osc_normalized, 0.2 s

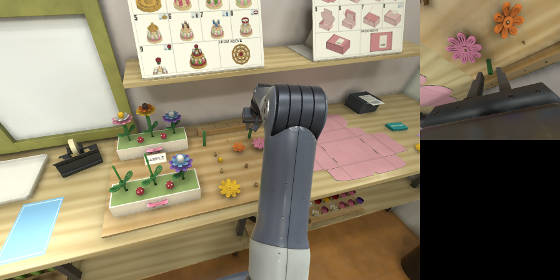R 654 -218 96, 37 -9 -92, 25 97 1, 30. Base. Head -14 41. Camera 23 132 634, 73 -18 -66, -24 -97 0

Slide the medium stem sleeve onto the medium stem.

[0.010, -0.018, -0.011, 0.001, -0.007, -0.011, 0.45, 0.000, 0.000, 0.000, 0.000, 0.000]
